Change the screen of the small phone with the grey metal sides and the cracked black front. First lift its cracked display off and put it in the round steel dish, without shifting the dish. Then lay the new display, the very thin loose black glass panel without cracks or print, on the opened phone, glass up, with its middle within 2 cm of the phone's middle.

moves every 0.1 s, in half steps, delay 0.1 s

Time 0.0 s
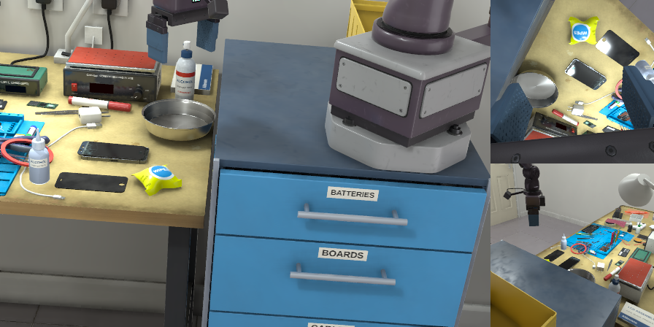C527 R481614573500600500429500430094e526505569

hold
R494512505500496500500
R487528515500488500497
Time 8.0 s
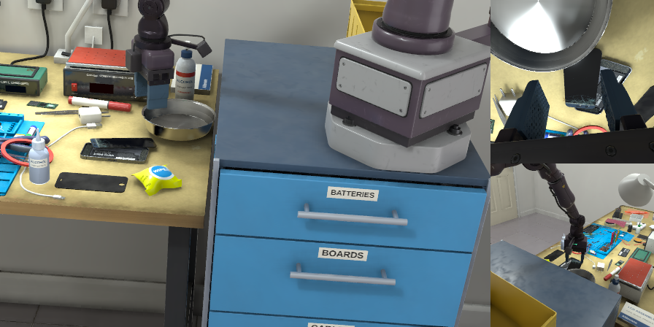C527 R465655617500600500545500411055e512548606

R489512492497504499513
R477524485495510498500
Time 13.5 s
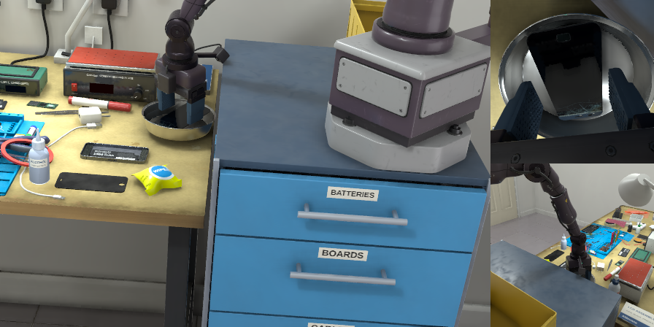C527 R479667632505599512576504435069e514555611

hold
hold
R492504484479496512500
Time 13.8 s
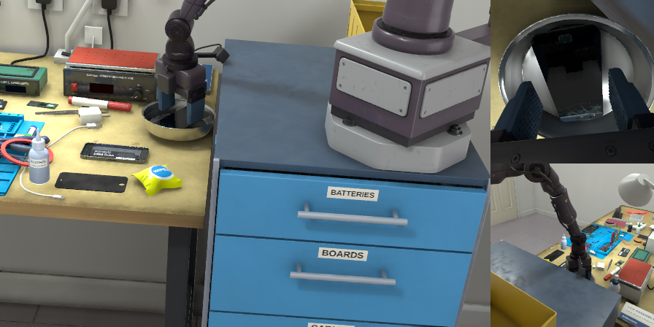C527 R479667632505599512576504435069e514555611

R490478480475498512500
R488446477482506509500
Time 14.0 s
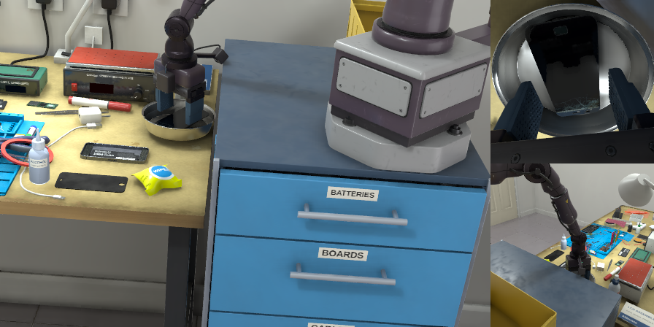C527 R478666630503600506576501435069e515555613

R481430458492516506503
R469452433497528504500
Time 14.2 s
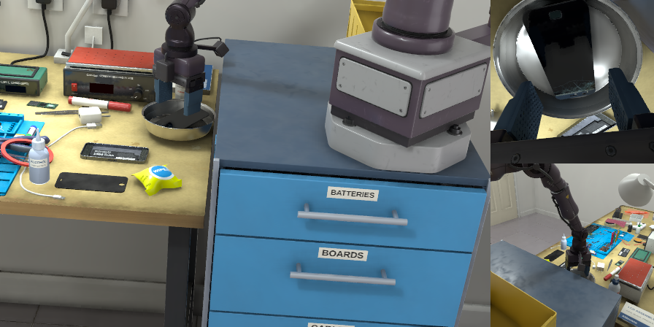C527 R477659628501600501574500432070e518551615

R460486411498536501500
R457504401498540501500
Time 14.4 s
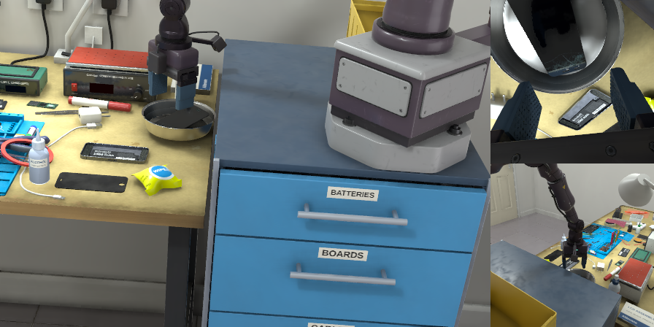C527 R473655620500600501565500424072e516545611

R456508399498542501503
R455510402500544500500
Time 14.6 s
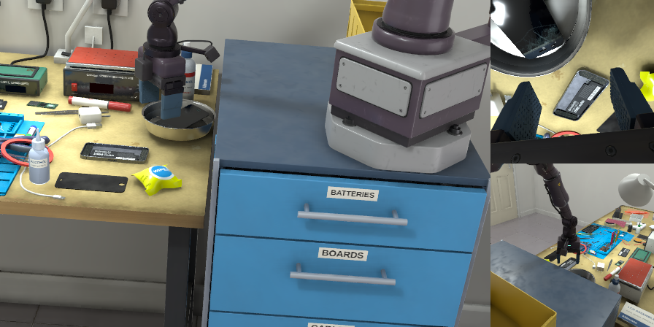C527 R469656609500600500553500415075e511545604

R455510402500544500500
R455508402500542500500
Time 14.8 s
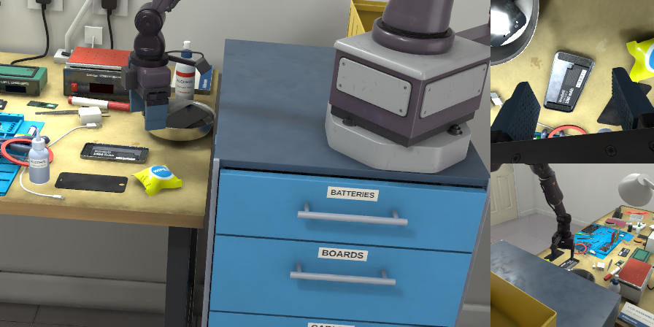C527 R464657598500600500538500408075e507546596

R455508402500542500504
R457516401500540500500
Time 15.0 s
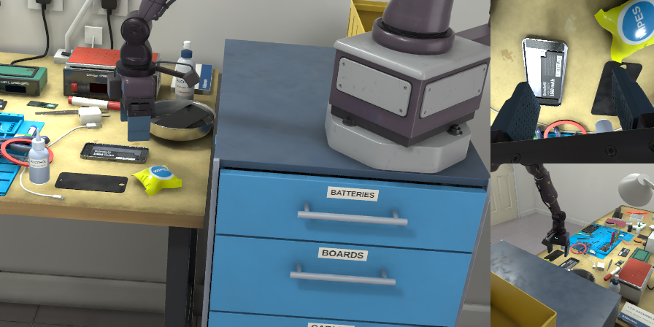C527 R459658587500600500523500403079e503547588

R462524410500538500500
R473536437500526500500
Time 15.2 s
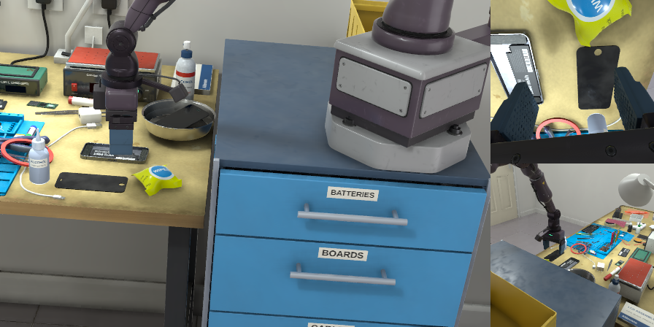C527 R455660577501600500509500400079e500550579

R486544471500514500500
R496532491
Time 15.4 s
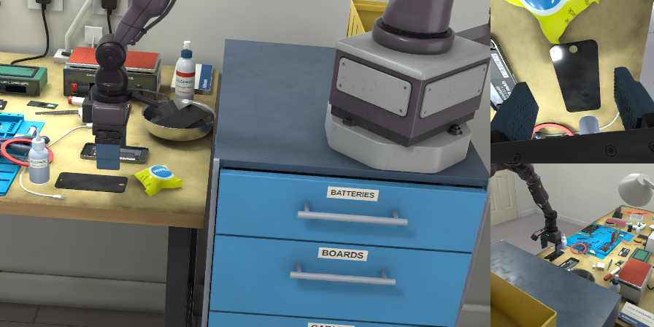C527 R453664571501600500500500400079e499555573

hold
hold
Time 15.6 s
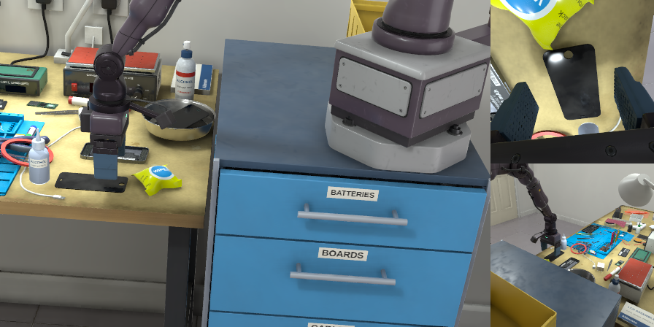C527 R452667571501600500499500400079e498559572

R500500500
R496502500501500502497
R480510501501500502496
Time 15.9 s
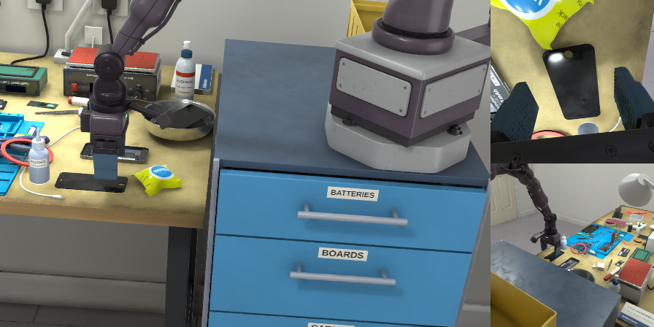C527 R452667571501600500499500400079e498559572

R465520502500500500497
R462532501
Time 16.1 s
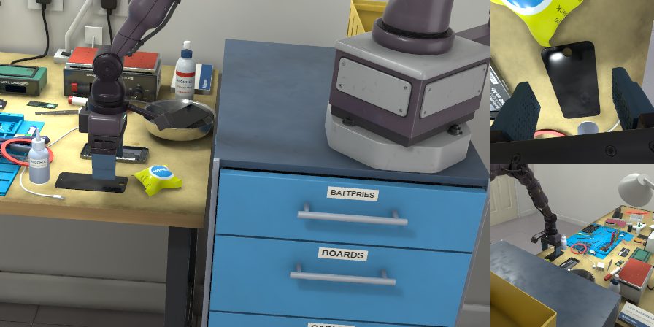C527 R450668571500600501499501400075e498561572

R470538499498500501497
R484534499
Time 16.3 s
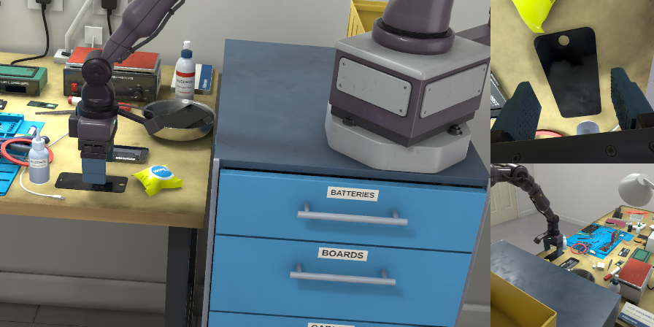C527 R446671571500600500499500400073e498568572

R495522503
R498510501
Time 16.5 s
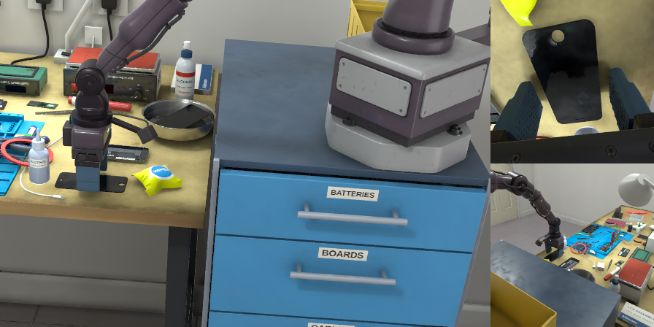C527 R444675571500600500499500400070e499575571

hold
R500502500
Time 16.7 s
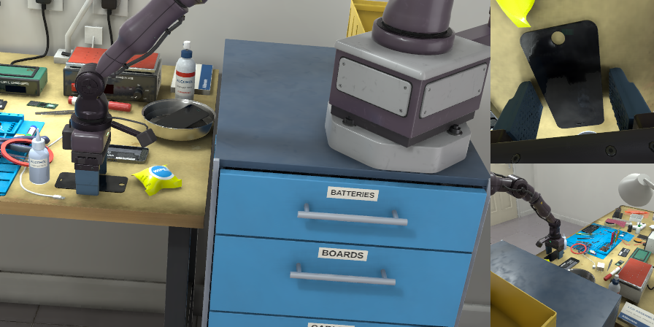C527 R444676571500600500499500400070e499576571

hold
R501502502500500500497
hold
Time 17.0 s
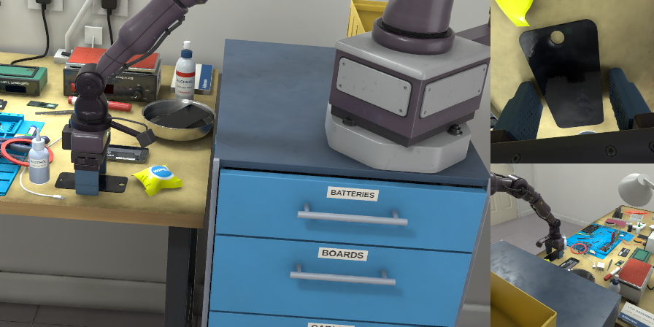C527 R444676571500600500499500400070e499576571

R500502500500500500497
hold
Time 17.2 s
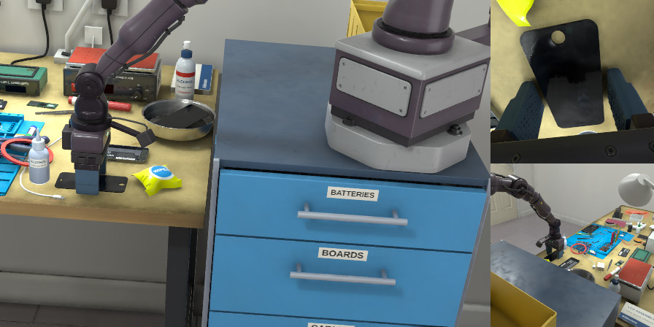C527 R444676571500600500499500400067e499576571

R500502500500500500497
hold
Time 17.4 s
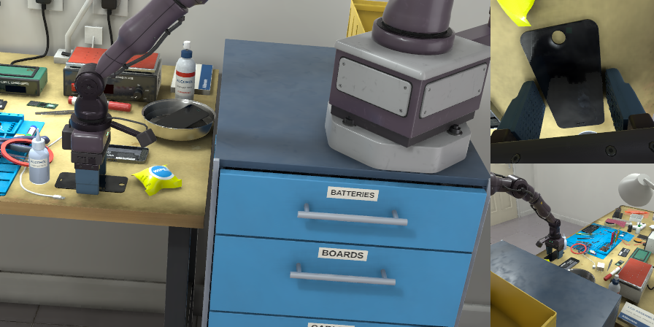C527 R444676571500600500499500400064e499576571

R500502500500500500497
hold
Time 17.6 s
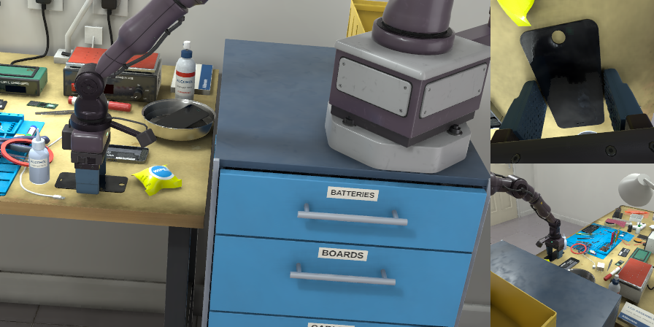C527 R444676571500600500499500400061e499576571

R500502500500500500497
hold
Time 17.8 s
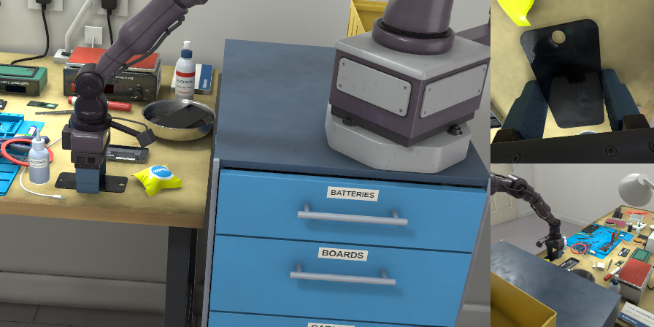C527 R444676571500600500499500400059e499576571

hold
hold
R503480505
